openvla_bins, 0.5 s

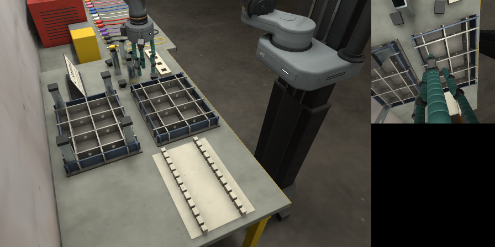R -165 -222 1112, 1 72 69, 63 -54 55, 49. Base. Camera 783, 0 -72 -70

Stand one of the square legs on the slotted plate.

77 76 181 128 134 133 98 128 128 128
